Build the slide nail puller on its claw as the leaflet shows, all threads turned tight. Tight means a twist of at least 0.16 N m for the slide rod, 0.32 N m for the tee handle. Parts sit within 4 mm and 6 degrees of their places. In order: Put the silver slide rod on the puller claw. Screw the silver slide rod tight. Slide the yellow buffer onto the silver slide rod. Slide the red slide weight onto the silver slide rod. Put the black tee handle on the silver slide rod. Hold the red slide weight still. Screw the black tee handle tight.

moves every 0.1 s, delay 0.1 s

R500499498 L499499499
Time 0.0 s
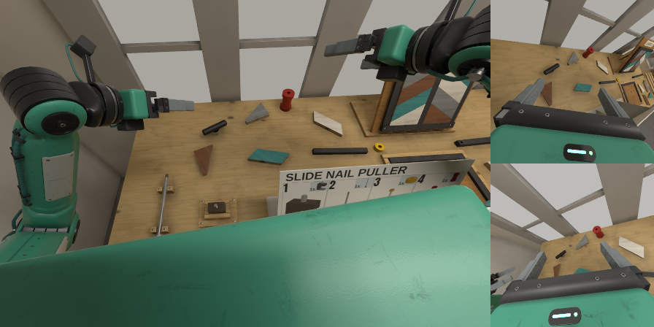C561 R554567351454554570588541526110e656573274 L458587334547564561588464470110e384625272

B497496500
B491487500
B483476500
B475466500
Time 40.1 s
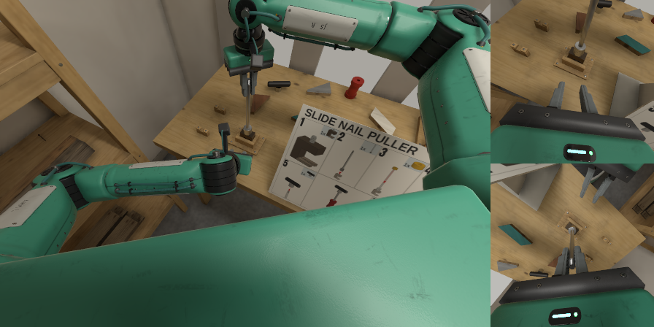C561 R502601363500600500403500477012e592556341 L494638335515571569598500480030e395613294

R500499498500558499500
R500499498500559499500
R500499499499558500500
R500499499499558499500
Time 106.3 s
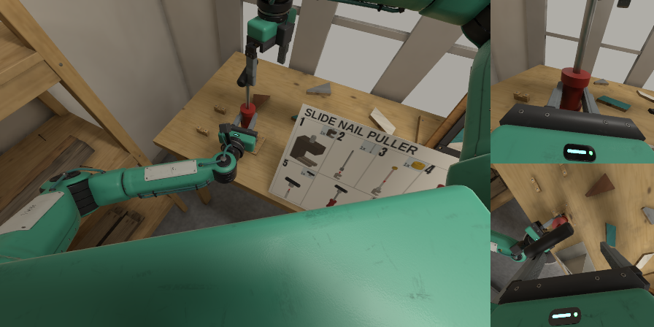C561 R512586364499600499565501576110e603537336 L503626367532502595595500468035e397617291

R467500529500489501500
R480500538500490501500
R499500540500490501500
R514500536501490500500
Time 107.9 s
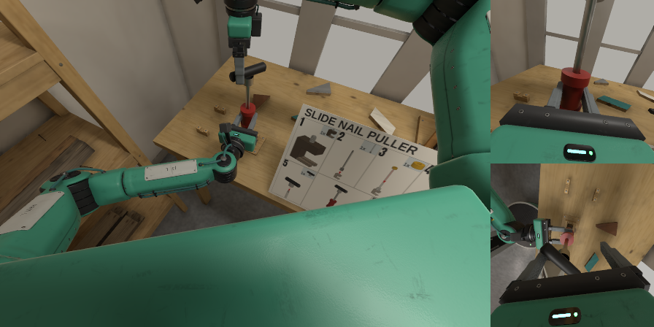C561 R496586371500600498503502600110e586539342 L503626367532502595595500468035e397617291

R492500536500490501500
R509500535501490501500
R524500525501489500500
R532499511501489500500
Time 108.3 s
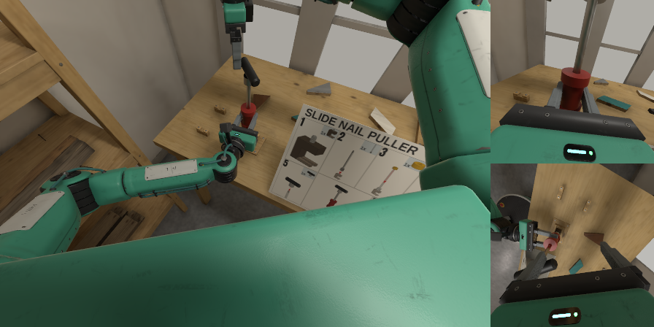C561 R495586385500600498487502599110e577540344 L504626367532503595595500468035e397617291

R532499494500489500500
R528499478500489500500e532500492
R515499466500489500500e527499492
R501499459500489500500e513499496
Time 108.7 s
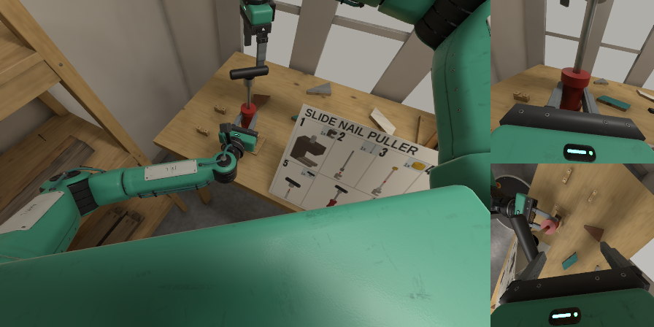C561 R507587381500600499471501596110e588541341 L504626367532502595595500468035e397617291

R483499460499489500500e496499501
R469499468499489500500
R460499483499489500500
R459499497500490500500
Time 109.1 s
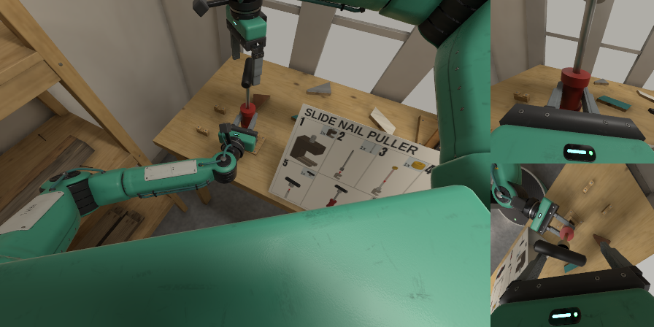C561 R498586367500600498455502589110e589539341 L503626367532502595595500468035e397617291

R473500502500494500500
R493500500
R513499495
R526498490
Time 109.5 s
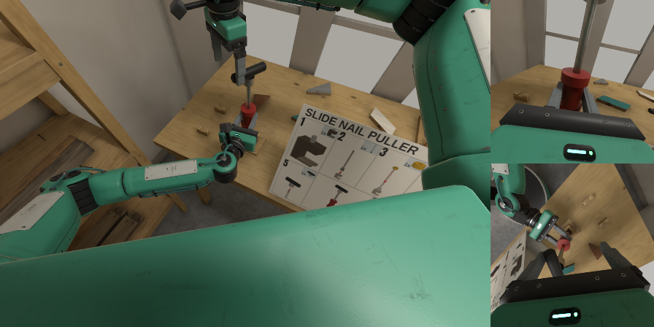C561 R490587367501600498448502586110e579539344 L504626367532502595595500468035e397617291

R530498489
R528499490
R517499493
hold
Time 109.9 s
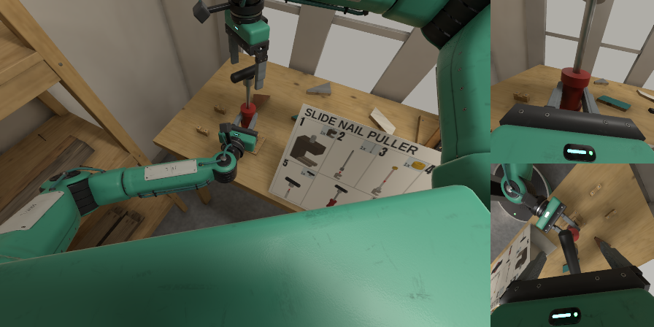C561 R502586363500600499448501586110e590540341 L503626367532502595595500468035e397617291

hold
hold
hold
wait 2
R500499499500500500460
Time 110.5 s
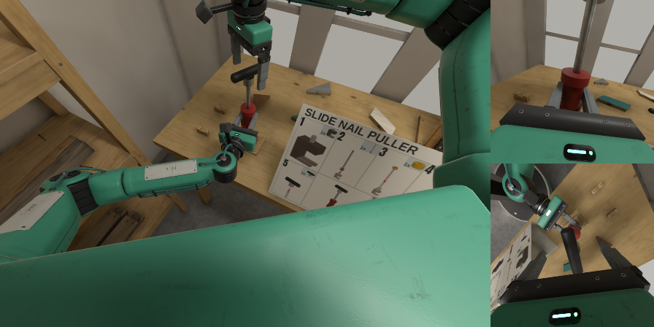C561 R502586362500600498448502586110e592540341 L503626367532502595595500468035e397617291

R500499499500500500460
R500500499500500500460
R500500499500500500460
R500499499500500500460
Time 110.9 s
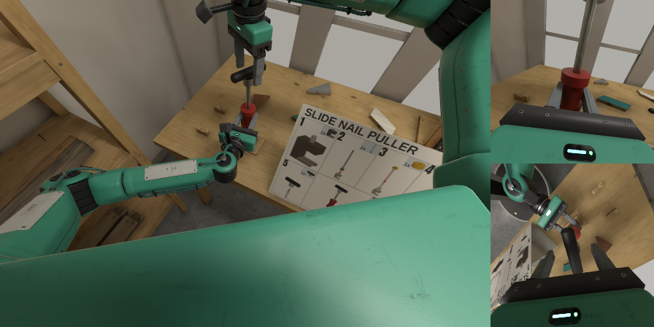C561 R502586362500600498448502586066e592540341 L503626367532502595595500468035e397617291

R500499499500500500460
R500499499500500500474
hold
R500499499500503500500
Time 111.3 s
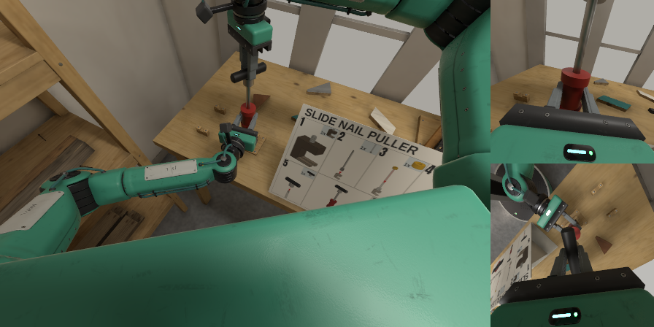C561 R502586362500600498449502586023e592540340 L503626367532502595595500468035e397617291

R500499499500519500500
R501499500501537499500e500494499
R501499500501544499500
R501499499500545498500
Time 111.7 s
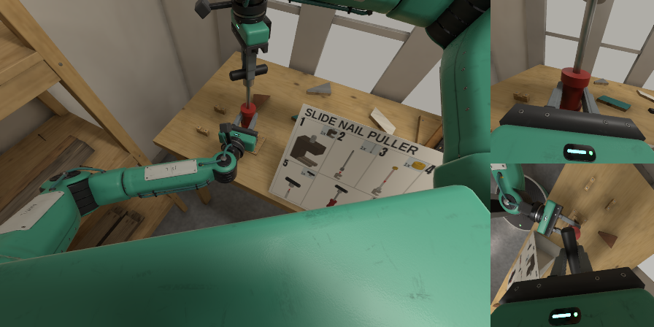C561 R502586363500600498475502597022e592539340 L503626367532502595595500468035e397617291

R501499499500540498500
R501499499500535498500
R501499499500528498500
R501499499500521498500
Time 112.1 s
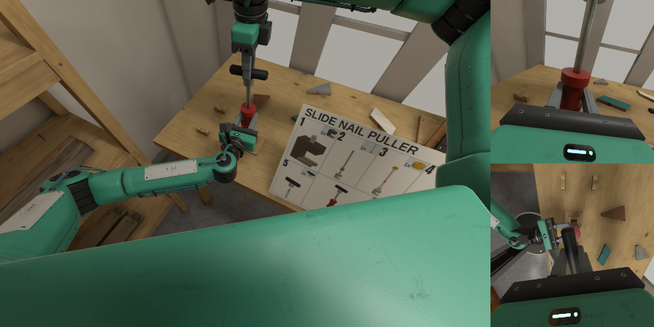C561 R502586363499600498534502594022e593538340 L503626367532502595595500468035e397617291

R501499499500512498500e497494500
R501499499500505498500
hold
hold
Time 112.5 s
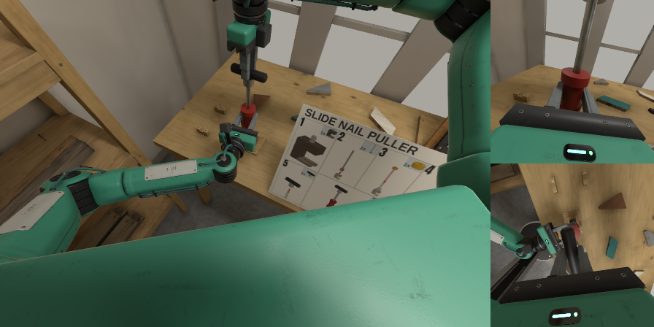C561 R502587363499600498549502587023e592536340 L503626367532502595595500468035e397617291

L500499499500500500500
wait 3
R501499498500504498540 L500499499500500500540
R501499498500504498540 L500499499500500500540
R500499499500502499529 L500499499500500500526
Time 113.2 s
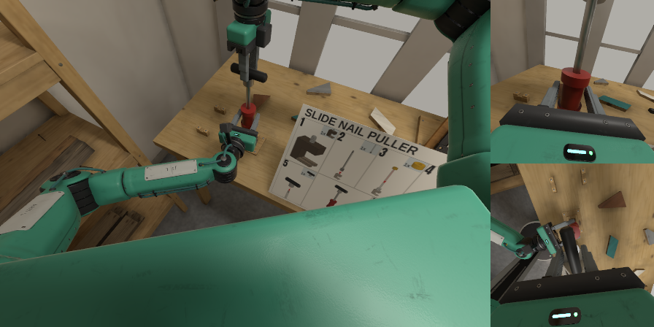C561 R503586363500600498550502586046e592536339 L503626367532502595595500468060e397617291

hold
R499496499 L498500495
R499486498 L495501484499500500500
R500475497502500501500 L491501472498500501500
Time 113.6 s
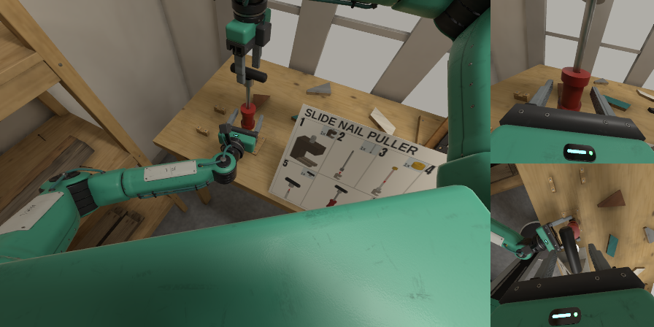C561 R502585363500600498551502586064e592535339 L503627366532503595595500468076e396617291

R501466495505500502500 L487500462496500502500
R504466489509500504500 L486497458493500503500
R509477479512500506500 L486492460489500505500
R513488474513500506500 L488489465487500507500e487486503
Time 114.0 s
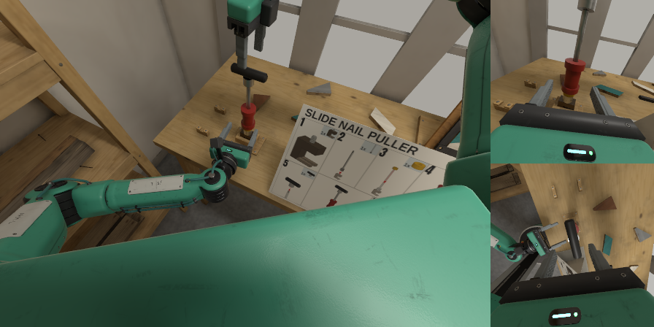C561 R504572359496600508551495586064e595530337 L498626350532512594595501468076e390618285

R512493477510500505500 L492488474488500506500
R508497484507500503500 L495490484491500504500
L497495493
R499499498 L499498498
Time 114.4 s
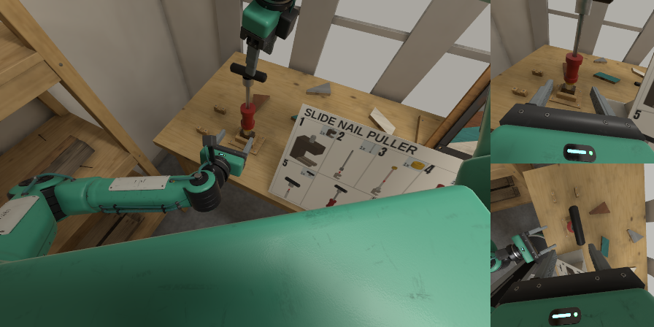C561 R508570351489597522552487584064e605528332 L494622340530529591595503467076e385613287

hold
R500499498
hold
hold
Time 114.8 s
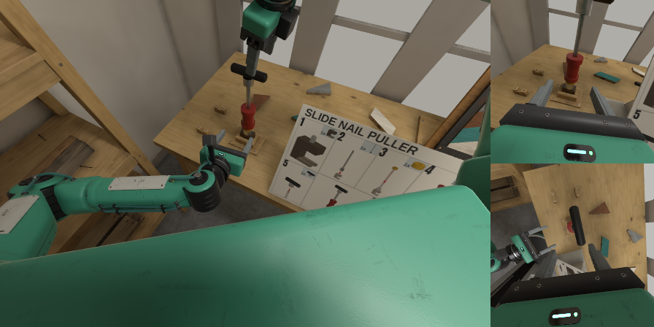C561 R508570351489597522552487584064e606528332 L494622340530529591595503468076e386613287

R501499499
R501499499 L500499499
hold
R500499498
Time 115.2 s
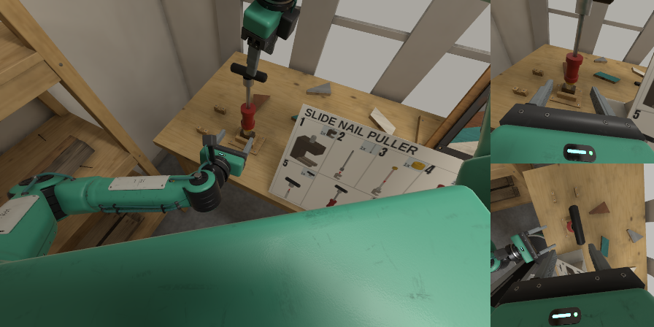C561 R508570351489597522552487584064e606528332 L494622340530529591595503468076e386613287

hold
hold
L500499499
hold
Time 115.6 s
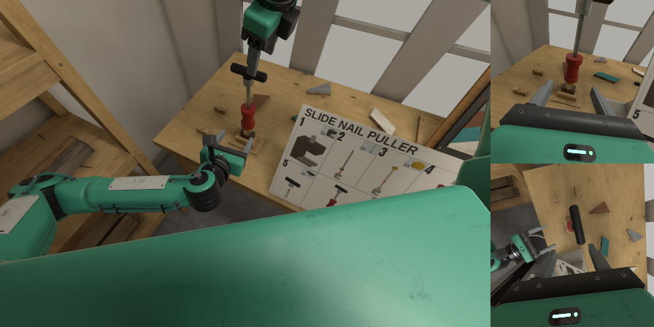C561 R508570351489597522552487584064e606528332 L494621340530529591595503468076e386613287

hold
hold
hold
hold
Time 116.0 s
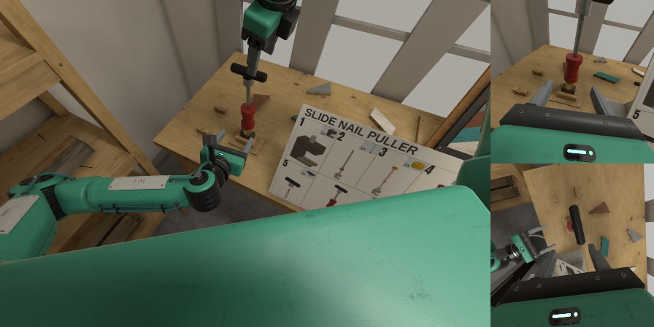C561 R508570351489597522552487584064e606528332 L494621340530529591595503468076e386613287

done
